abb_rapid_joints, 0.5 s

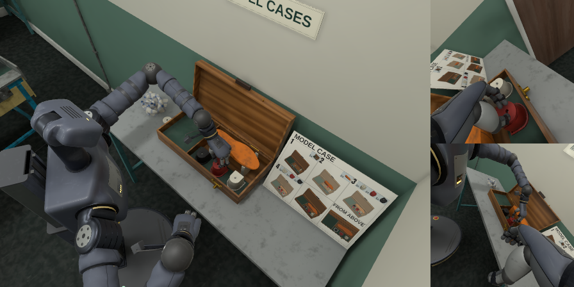R joints 121 91 -85 129 130 -84 -24, 309 -280 271, 0 0 -100, 34 94 0, 76, tips 15 1 125, 21 92 126, 4 93 126, -12 93 122, -27 92 108. L joints 100 37 -104 103 92 -44 6, 526 36 109, 0 0 -100, -49 87 0, 16, tips 15 -31 124, 23 -63 125, 6 -63 125, -10 -40 66, -21 -39 60. Torso joints 606. Base. Camera 321 -561 1122, 18 56 -81, 95 -30 0
T_ROB_R: MoveAbsJ [121.2,91.4,-85.1,128.6,130.0,-84.2,-23.6], vmax, fine, tool0;
T_ROB_R: g_MoveTo 76.2;
T_ROB_R: Set_thumb [15.2,1.3,124.6];
T_ROB_R: Set_index [20.9,92.4,125.5];
T_ROB_R: Set_middle [4.4,92.6,125.6];
T_ROB_R: Set_ring [-12.4,93.4,121.9];
T_ROB_R: Set_little [-27.1,92.3,108.1];
T_ROB_L: MoveAbsJ [100.3,36.5,-103.7,103.4,92.4,-43.7,6.4], vmax, fine, tool0;
T_ROB_L: g_MoveTo 16.4;
T_ROB_L: Set_thumb [15.4,-31.3,123.8];
T_ROB_L: Set_index [23.3,-62.8,125.4];
T_ROB_L: Set_middle [6.4,-62.8,124.6];
T_ROB_L: Set_ring [-9.7,-40.1,66.2];
T_ROB_L: Set_little [-21.3,-39.2,59.6];
Set_torso [605.6];
Set_base [0.0,0.0,0.0];

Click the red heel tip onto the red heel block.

T_ROB_R: MoveAbsJ [121.0,90.9,-85.4,128.1,129.8,-84.1,-23.8], vmax, fine, tool0;
T_ROB_R: Set_thumb [15.4,0.9,124.9];
T_ROB_R: Set_index [21.0,92.3,125.5];
T_ROB_R: Set_middle [4.4,92.4,125.6];
T_ROB_R: Set_ring [-12.5,93.2,121.9];
T_ROB_R: Set_little [-27.5,94.0,108.2];
T_ROB_L: MoveAbsJ [98.9,35.7,-106.1,102.6,91.1,-41.1,6.5], vmax, fine, tool0;
T_ROB_L: g_MoveTo 23.3;
T_ROB_L: Set_thumb [14.4,-27.4,125.1];
T_ROB_L: Set_index [24.4,-65.5,125.5];
T_ROB_L: Set_middle [6.3,-65.1,125.5];
T_ROB_L: Set_ring [-9.7,-40.1,66.3];
T_ROB_L: Set_little [-20.8,-39.1,58.9];
Set_torso [604.6];
Set_base [0.1,0.0,0.0];
